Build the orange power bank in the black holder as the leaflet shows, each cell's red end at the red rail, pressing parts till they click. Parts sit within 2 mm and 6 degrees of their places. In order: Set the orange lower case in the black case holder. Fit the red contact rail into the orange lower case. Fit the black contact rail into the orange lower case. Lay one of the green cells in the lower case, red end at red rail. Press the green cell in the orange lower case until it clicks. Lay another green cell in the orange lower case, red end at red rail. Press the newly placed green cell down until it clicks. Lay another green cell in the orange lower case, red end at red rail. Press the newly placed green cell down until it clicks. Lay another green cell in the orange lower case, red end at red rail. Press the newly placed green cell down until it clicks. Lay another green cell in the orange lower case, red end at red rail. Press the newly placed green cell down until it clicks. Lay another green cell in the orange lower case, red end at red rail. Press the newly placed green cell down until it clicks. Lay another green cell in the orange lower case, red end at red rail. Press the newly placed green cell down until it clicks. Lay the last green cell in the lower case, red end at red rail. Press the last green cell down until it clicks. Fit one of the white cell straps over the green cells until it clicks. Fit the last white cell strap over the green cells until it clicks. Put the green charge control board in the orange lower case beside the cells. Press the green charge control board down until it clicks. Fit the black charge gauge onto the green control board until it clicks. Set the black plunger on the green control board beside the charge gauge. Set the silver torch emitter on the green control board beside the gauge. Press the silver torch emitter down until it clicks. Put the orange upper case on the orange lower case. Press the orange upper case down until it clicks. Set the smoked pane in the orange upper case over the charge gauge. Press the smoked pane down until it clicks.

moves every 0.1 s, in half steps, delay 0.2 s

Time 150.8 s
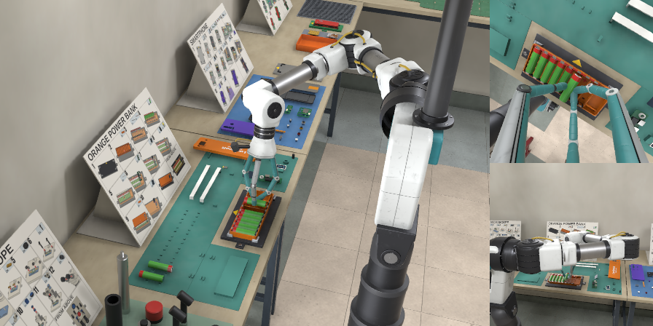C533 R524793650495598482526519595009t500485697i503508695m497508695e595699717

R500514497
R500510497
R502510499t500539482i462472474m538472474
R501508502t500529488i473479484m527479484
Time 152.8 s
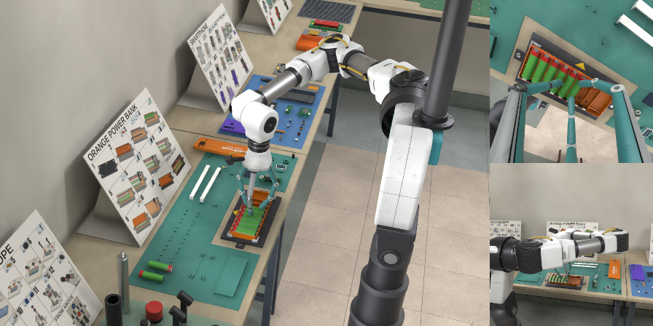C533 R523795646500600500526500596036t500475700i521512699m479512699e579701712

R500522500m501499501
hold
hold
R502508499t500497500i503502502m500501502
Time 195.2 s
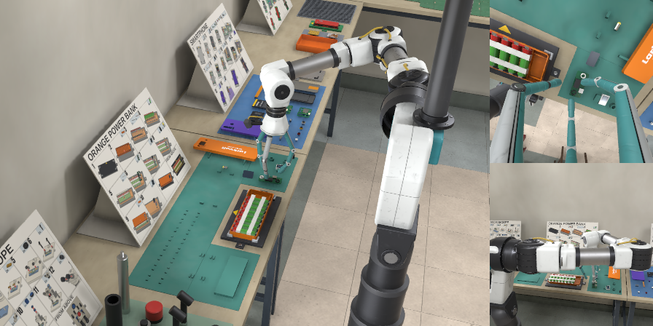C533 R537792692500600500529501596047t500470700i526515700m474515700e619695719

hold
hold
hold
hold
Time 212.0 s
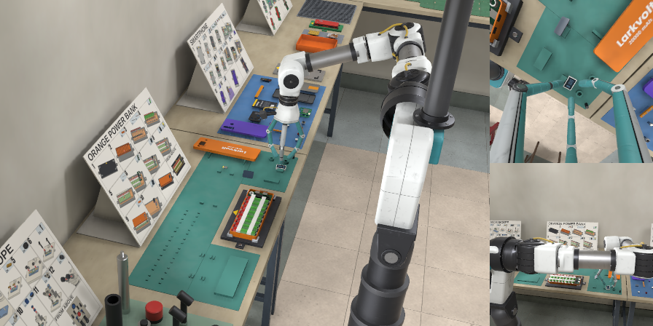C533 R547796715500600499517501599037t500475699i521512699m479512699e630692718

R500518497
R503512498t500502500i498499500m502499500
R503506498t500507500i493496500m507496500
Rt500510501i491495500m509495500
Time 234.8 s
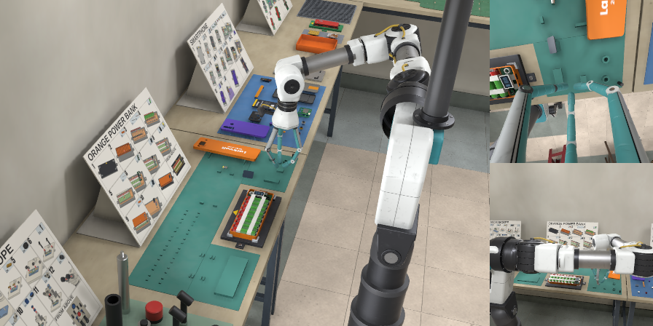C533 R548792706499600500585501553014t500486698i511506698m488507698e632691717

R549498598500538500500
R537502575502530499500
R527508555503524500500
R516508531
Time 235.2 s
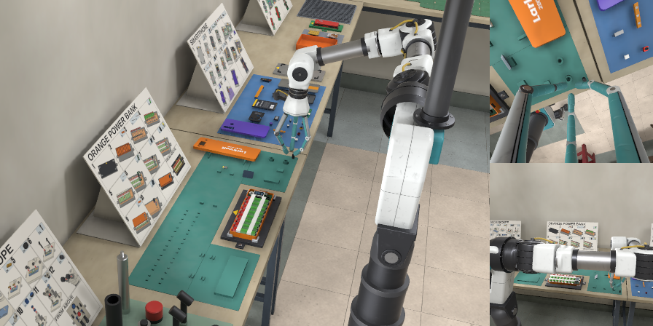C533 R556793725500600499595501531019t500484699i514508700m486508699e639687716

hold
R503498500500502500500
hold
hold
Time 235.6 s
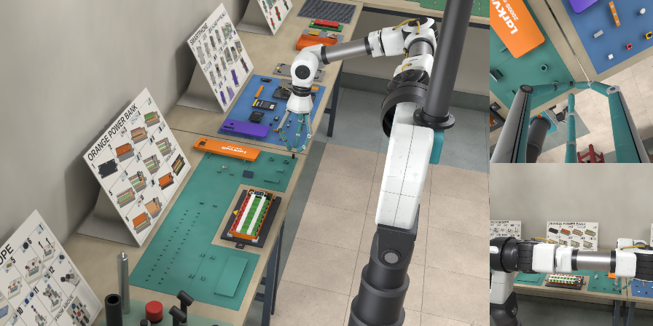C533 R558794729500600500597500525020t500484699i514508700m486508699e640686716

hold
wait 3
R499510496500498500500
R498524497
R499532498
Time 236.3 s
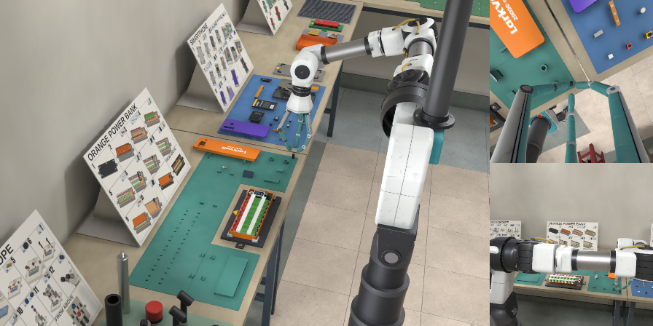C533 R558794729500600500597500525020t500484699i514508700m486508699e640686716

R500528500
R502520499
R502512496t500503500i497499500m502499500
Rt500505500i495498500m504498500
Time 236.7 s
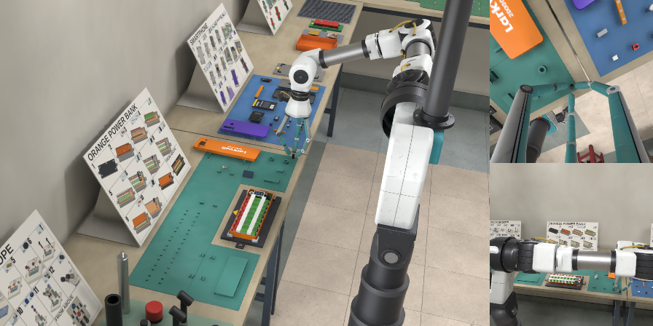C533 R558799730500600500597500525020t500484699i514508700m486508699e637688716

Rt500505500i495497500m504498500
Rt500505500i496497500m504498500
Rt500505500i496497500m504498500
Rt500505500i495497500m504498500
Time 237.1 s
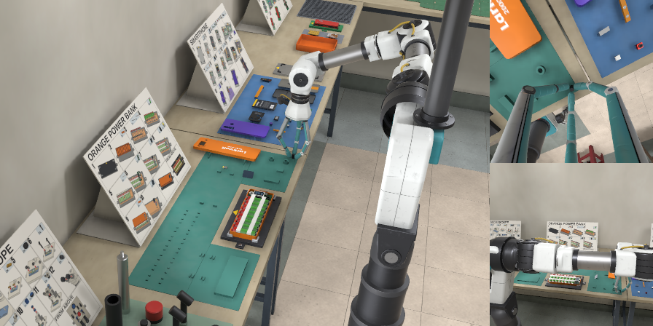C533 R558801729500600500597500525009t500489699i509505700m490506699e637688716

Rt500502499i497498499m503498499
Rt500504498i494496497m506496497
hold
Ri494497497
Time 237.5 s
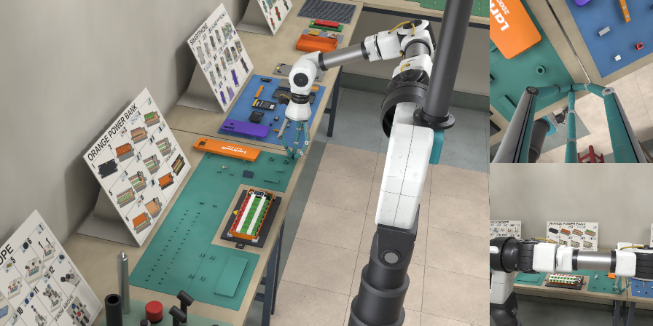C533 R558801729500600500597500525006t500491700i508504700m491505700e637688716

Rm505497498
hold
hold
R499476496
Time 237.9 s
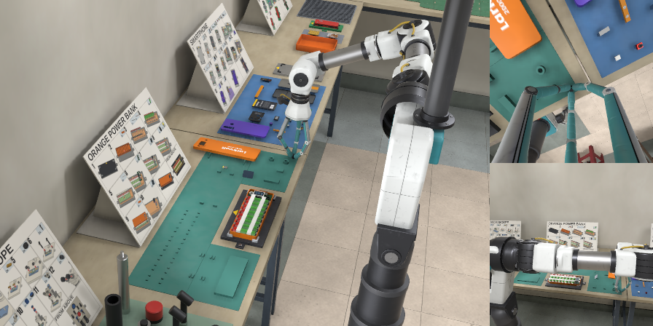C533 R558801729500600500597500525005t500492699i507504699m491505699e637688716

R499456488
R489442463500500503500
R479446433499500506500
R468464401
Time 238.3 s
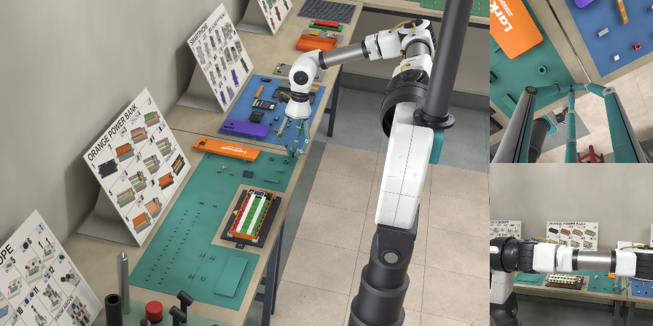C533 R557796729500600500597500525005t500492699i507504699m491505699e639687716

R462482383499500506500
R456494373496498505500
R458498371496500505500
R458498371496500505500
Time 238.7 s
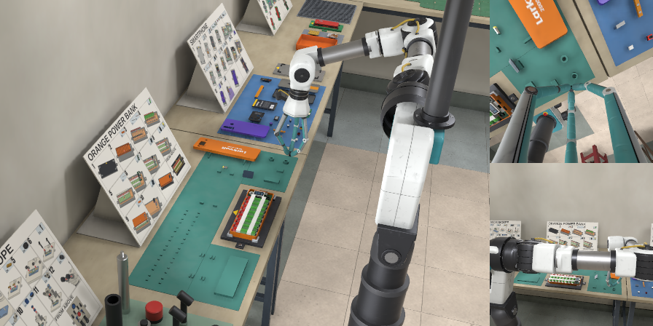C533 R551791712496600500597504525005t500492699i507504699m491505699e637687716

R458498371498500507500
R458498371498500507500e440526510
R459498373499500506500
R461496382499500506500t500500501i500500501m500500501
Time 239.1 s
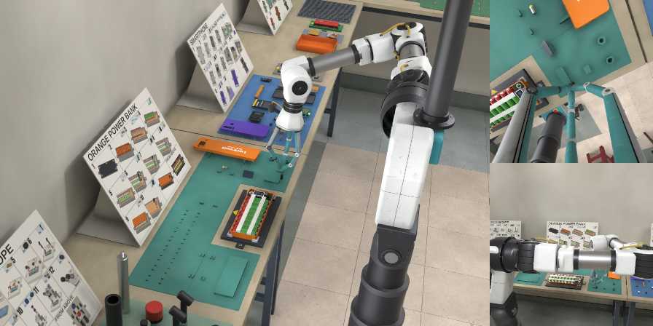C533 R544791690493600498596508526000t500494699i505503698m494503698e628693718

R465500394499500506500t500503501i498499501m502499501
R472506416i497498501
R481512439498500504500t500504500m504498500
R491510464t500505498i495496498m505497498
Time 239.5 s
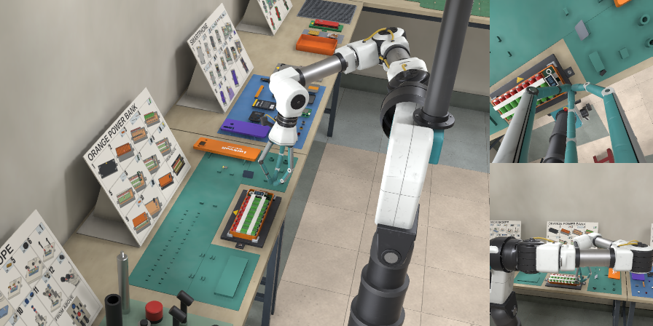C533 R537791670489599498596511525000t500494700i505504700m494504700e615698719

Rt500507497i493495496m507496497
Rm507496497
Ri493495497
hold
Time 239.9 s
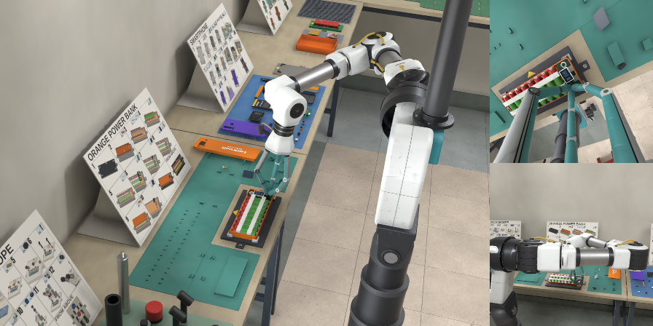C533 R535793664488599497596512525000t500495700i505503700m495503700e612700718

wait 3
R508492514503486498500i493496497
R518486534505468496500t500505498
R531486561508446494500t500500498i498499498m502499498
R541490577508432494500t500491499i507504499m494504499
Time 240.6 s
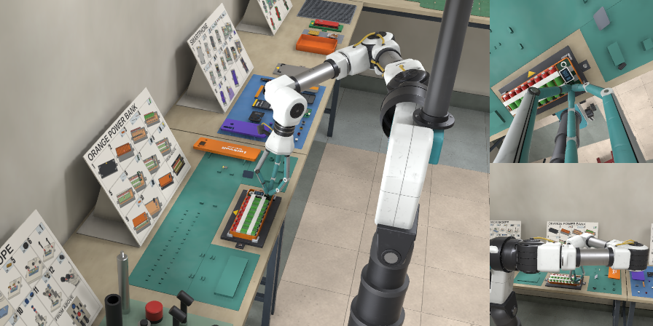C533 R535793666489599497595512529000t500495700i505504700m495503700e614699718

R546494591508422491500t500485500i513507500m488507500
R547498592508420491500t500486501
R542502586507424490500t500493501
R537510572506432491500t500499500
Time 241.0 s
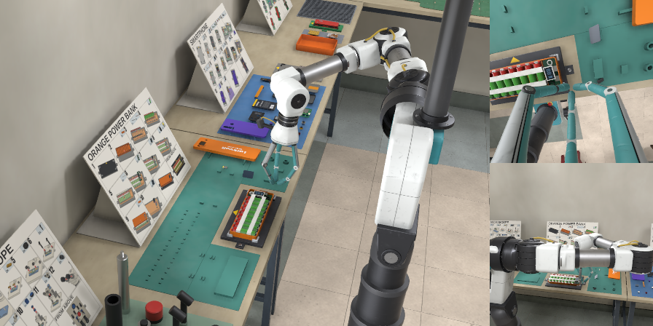C533 R542791680494600498576506565021t500483699i514509699m486509699e625694718

R526520551502448493500
R516526528502462496500
R508520511503478498500
hold
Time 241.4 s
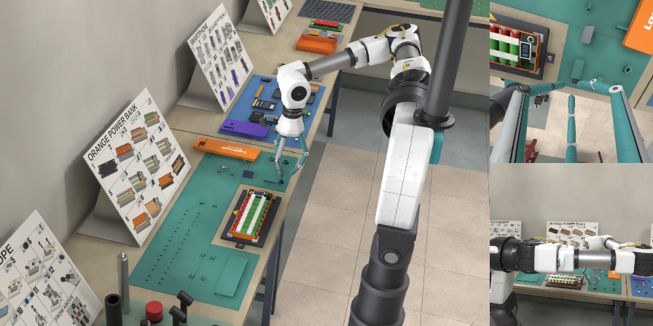C533 R548794692499600499546501589028t500480699i518511700m483510700e629692718

hold
R500498497500500500500
hold
hold
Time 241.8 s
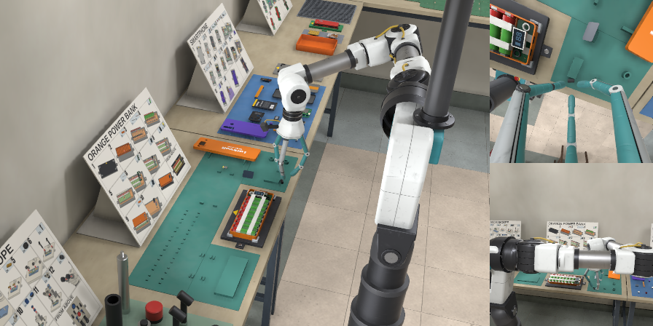C533 R549796693500600501540499592028t500480699i518511700m483510700e629692718

hold
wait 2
R502510496
R504524495500502500500
R504530495
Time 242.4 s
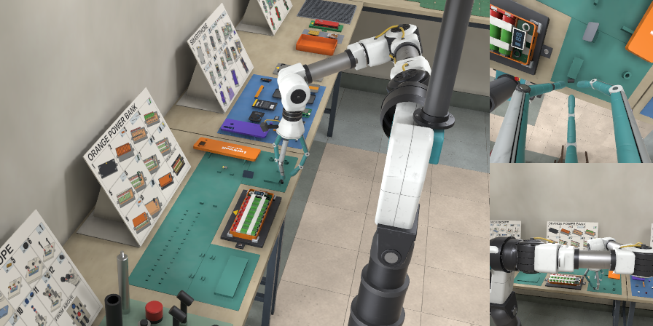C533 R549796693500600500540500592028t500480699i518511700m483510700e628693718

R500526497
R500518497
R502512499t500502500i497498500m502498500
Rt500505500i495497500m504497500
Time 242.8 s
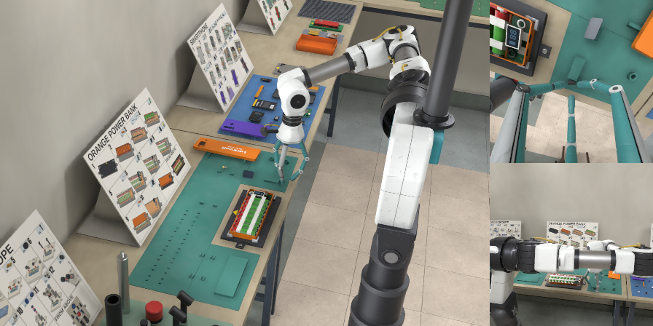C533 R549801693500600500541500591028t500480699i518511700m483510700e627694718

hold
R502500496i496497499m504498499
R502500496t500502499i495497498m504498498
Rt500503499m503498499
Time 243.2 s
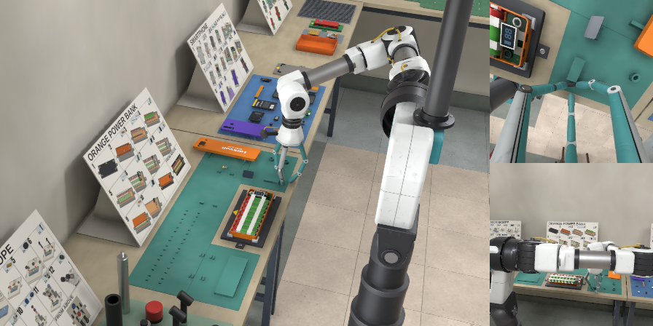C533 R549802693500600500541500591019t500484699i514509700m486508700e627694718

hold
hold
R505498504
R507498510
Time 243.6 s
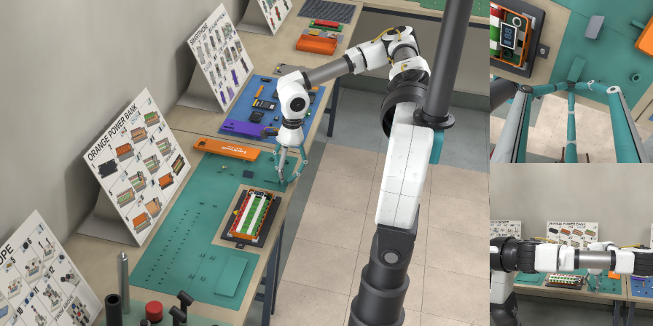C533 R549802693500600500541500591015t500485699i513508699m490506698e627694718

R509498518500504500500
R507498522500506500500
R505498524500508500500
R504498522500508500500t500501500i499497500
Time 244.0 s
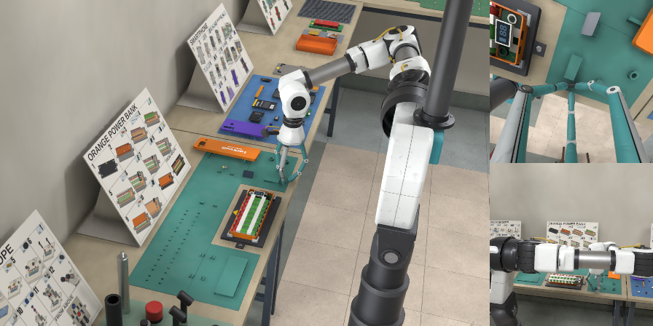C533 R550802696500600500542500591015t500485699i512508699m490506698e628693718

R504498515i500499500
Rt500499500i501500500
Ri501501500m499501500
Rt500498500i502502500m498501500
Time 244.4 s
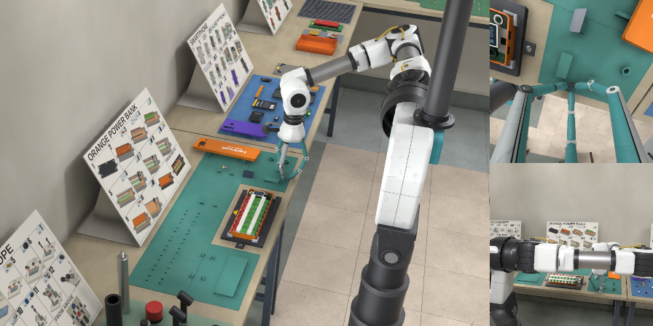C533 R551802699500600500545500589016t500484699i513508699m490506698e630693718

Rt500498500i503502500m497502500
Rt500497500
Ri502502500
hold
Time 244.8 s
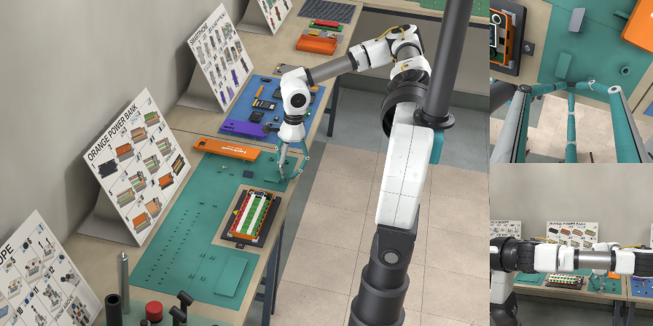C533 R551803699500600500545500589021t500482699i515509699m487507698e630693718

Ri502501500
hold
Ri501500500
Ri499500500
hold
R500496497498500501500
R500486500490494500500t500498500
R501474504477488500500t500500501i500499501m497502501
R500470513460478500500t500502500i499498500m501499500
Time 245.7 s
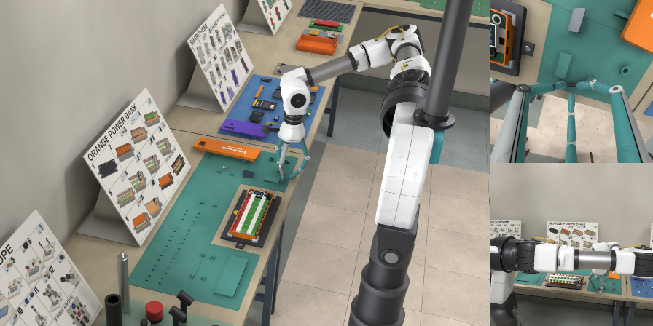C533 R551802699500600499545501589023t500480699i515511699m487508698e630693718

R497474520447470503500t500501500i500499501m498501501
R495484529438466507500t500501500
R491492534434466512500
R491498537432466516500
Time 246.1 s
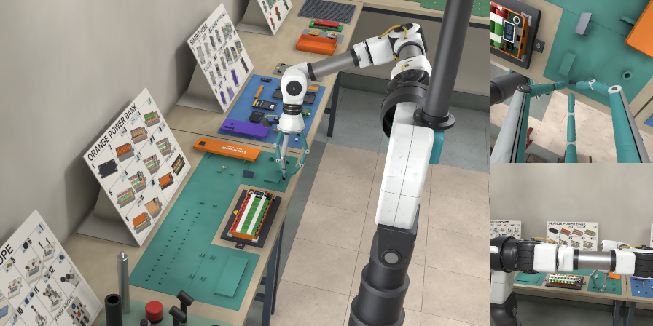C533 R551798700502597475533523592023t500481699i515509699m485508699e631692718

R489502536433468518500
R490506530437472520500e416566498
R491508524444476519500
R494508519458482517500
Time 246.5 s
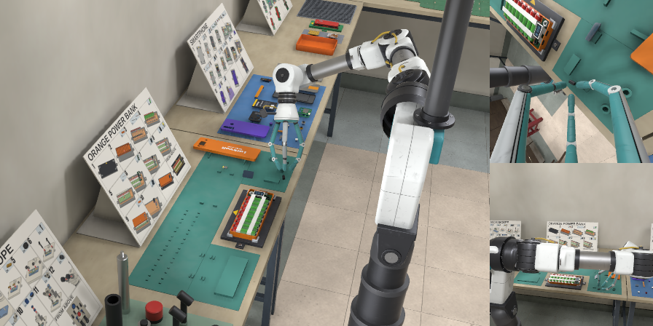C533 R549797704503579439512560579024t500482700i516510700m484509700e620701718

R497508510468488514500
R500506503
R502502499494496505500
hold
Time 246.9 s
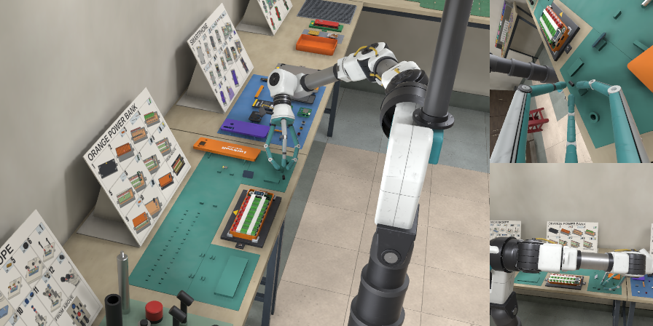C533 R548798707504561421498579561024t500482700i516510700m484509700e609711716

R502498496
R502498496500500500500
hold
hold
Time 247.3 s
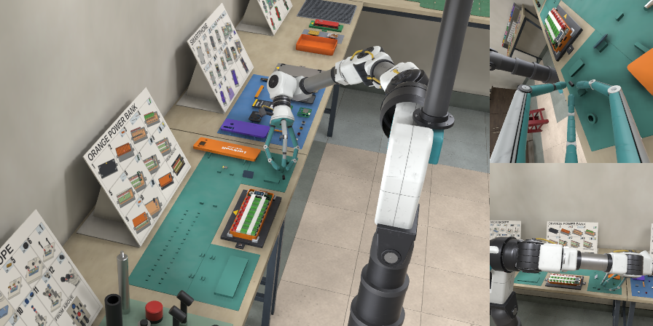C533 R548798707504560420496580560024t500482700i516510700m484509700e609711716

hold
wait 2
R502502486t500502499i497498499m503499499
R504508475502502499500
R505510466m502499499
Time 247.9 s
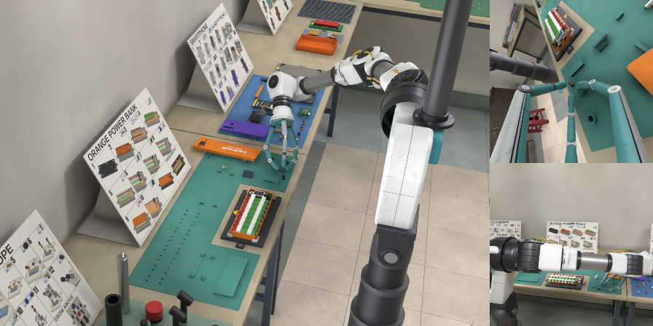C533 R548798706504560420497580560022t500482699i515509700m485509699e609711716

R504508469m501499500
R505506476i499499500
R502506483
R502504486t500501500
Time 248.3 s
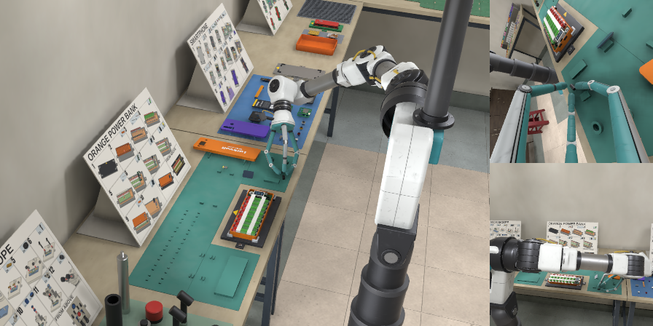C533 R548801702504560420498580560018t500483699i513508699m487507699e611710716

R502504489t500500501m500500501
R503504490t500503501i497498501m503498501
R502504493
Rt500505500i496498500m504498500
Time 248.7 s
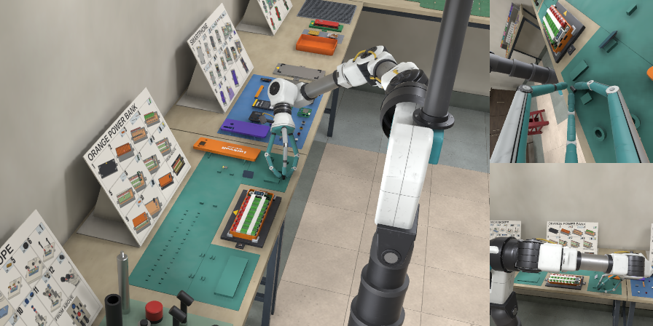C533 R548802700503560420498580560013t500485700i511505699m489505699e612711716

Rt500505500i495498500m505499500
R502500496t500505500i499501500m501501500
Rt500505500
Rt500505500
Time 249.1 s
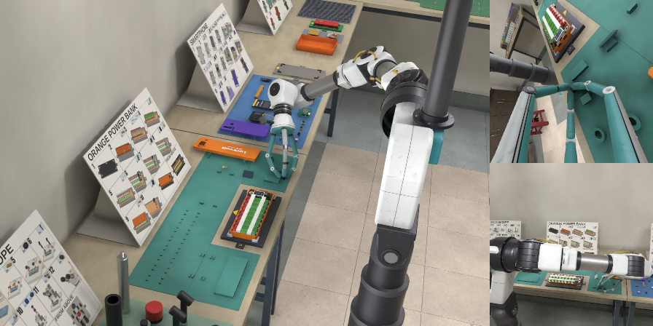C533 R548802700503560420498580560006t500491700i509503700m490503700e612711716

Rt500502500i498501500m502501500
Rt500501499i496500499m504500499
hold
R502492496
R502486496504500499500
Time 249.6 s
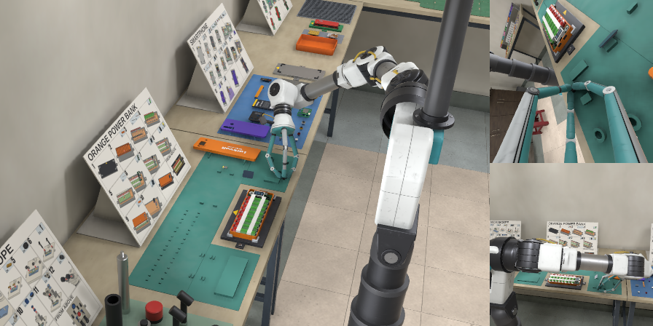C533 R548802700503560420498580560004t500494699i509503700m491503699e612711716

R502478493523500500500
R503474488546500501500
R503472480568500504500
R504474475582500503500
